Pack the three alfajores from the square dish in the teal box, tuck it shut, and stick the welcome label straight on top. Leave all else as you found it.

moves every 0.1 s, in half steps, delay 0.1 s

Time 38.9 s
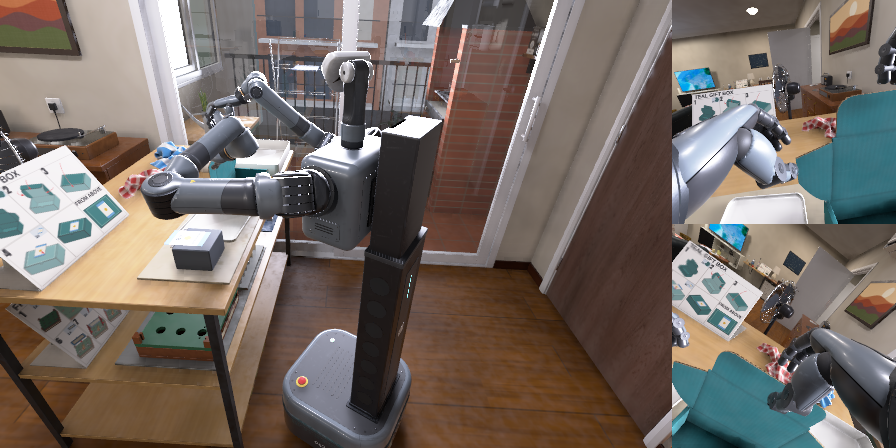C531 R391595583474596492403474502040t517518624i526575625m506574625r485575621e497612588 L391614538464579550593532517030t517476623i526430625m506430624r485430621e407592432

R500514500t500504500i499495500m500495500r501494500
R500514500t500504500i499494500m500495500r501494500
R500516500t500504500i499494500m500495500r501494500
R500514500t500505500i499494500m500495500r501494500
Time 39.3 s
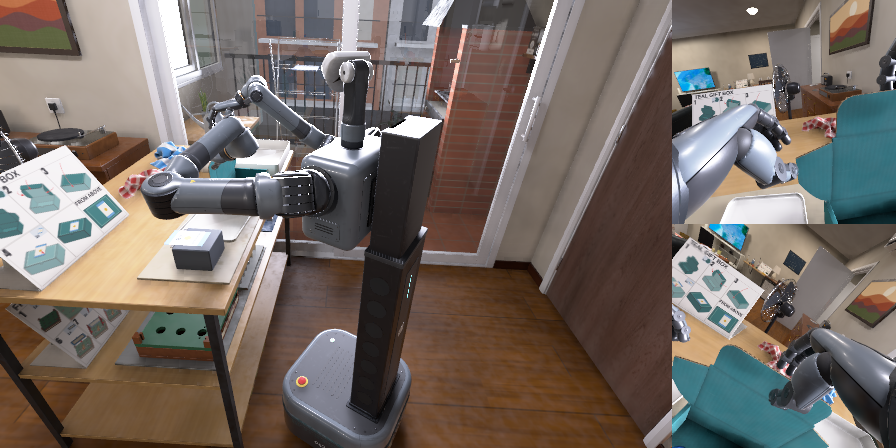C531 R391598583474596492403474502031t517522624i525569625m506568625r486568621e498613588 L391614538464579550593532517030t517476623i526430625m506430624r485430621e407592432

R501512498t500505500i499494500m500495500r501494499
R501508498t500505500i499494500m500495500r501494499
R500504500t500505500i499494500m500495500r501494500
R500502500t500505500i499494500m500495500
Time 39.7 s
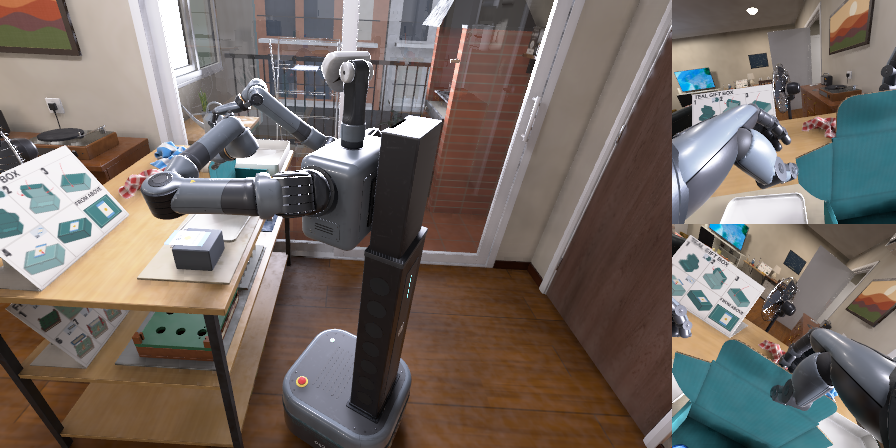C531 R391600583474596492403474502018t517527624i525561625m506562625r486561621e498615588 L391614538464579550593532517030t517476623i526430625m506430624r485430621e407592432

Rt500505500i499494500m500495500r500495500
Rt500506500i499493500m500495500r500494500
Rt500506500m500494500r500494500
Rt500506500i500496499m500494500
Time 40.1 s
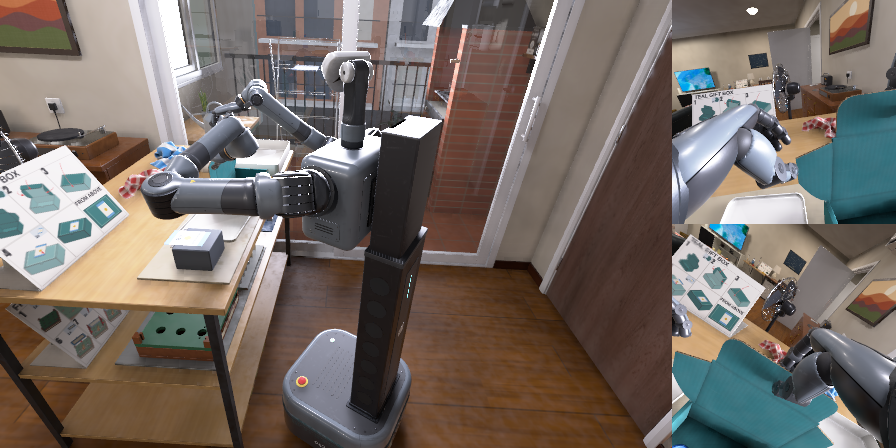C531 R391600583474596492403474502005t517534624i524554626m506556625r487554621e498615588 L391614538464579550593532517030t517476623i526430625m506430624r485430621e407592432

Rt500502500i500497499m500498500
R503500499501500503500t500507498i499494498m500499499r500498499
R510502500500500514500t501514495i499490497m500498498r500497499
R520504499501500527500t502519492i499488495m500496497r500496498
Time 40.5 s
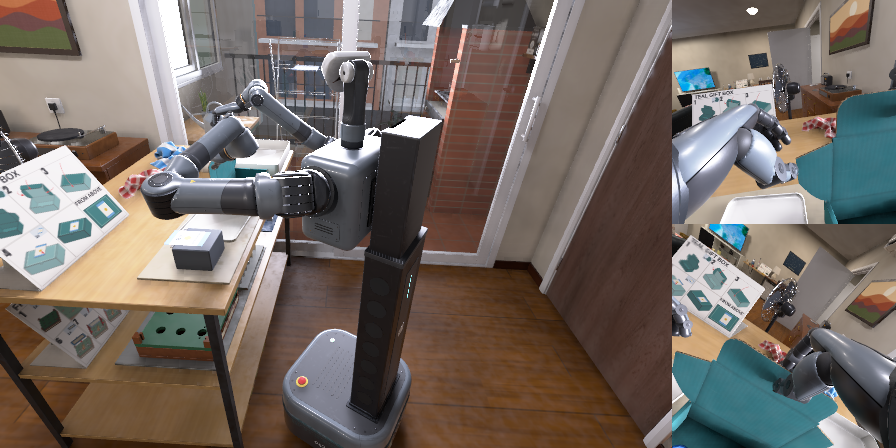C531 R392600582470595492405470502000t517536624i524552625m506552624r487552621e501618588 L391615538464579550593531517030t517476623i526430625m506430624r485430621e407592432

R527506499501500534500i499488495
R527510499499500538500t502519493i499487495m500496498
R524512500500500539500
R520516499501500537500r500498499 L500500500
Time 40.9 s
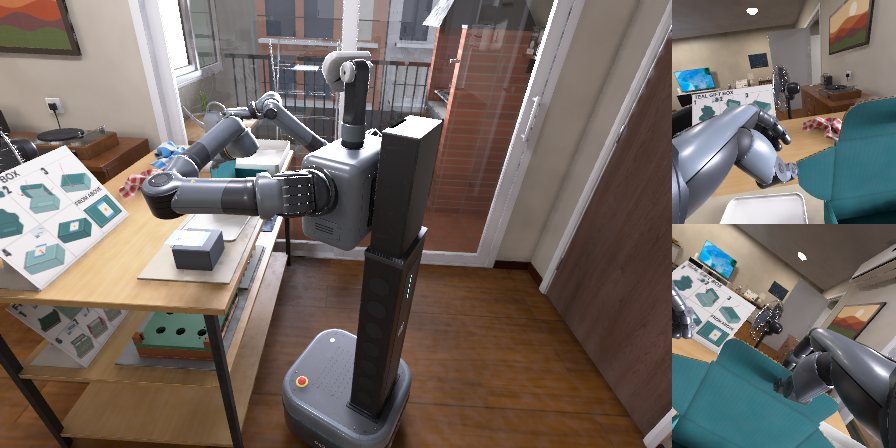C531 R396601582448585492415448502000t517536623i524551625m506551624r487551621e510628587 L391614538464579550593532517030t517476623i526430625m506430624r485430621e407592432

R517520500501500537500
R514524500500500539500
R514530500499500538500
R512534501500500536500
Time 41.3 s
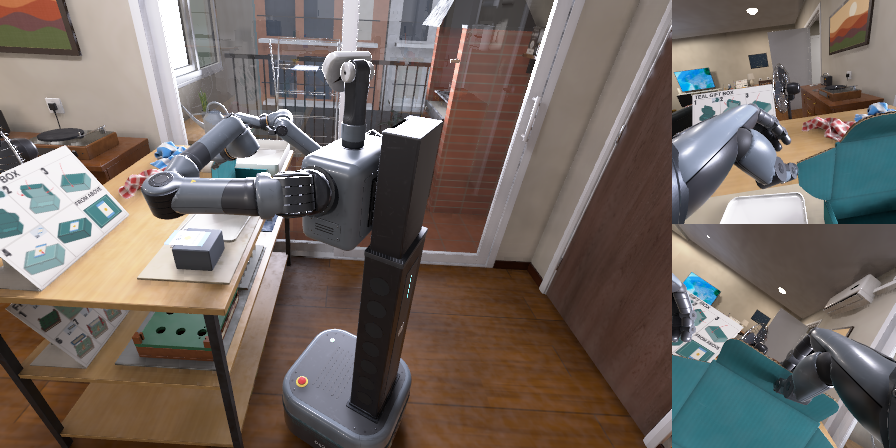C531 R401603582424564492435424501000t516537623i524551625m506552624r487552621e524644579 L391614538464579550593532517030t517476623i526430625m506430624r485430621e407592433

R509538501501500537500
R507544500501500537500
R504548501500500536500
R499552502499500533500
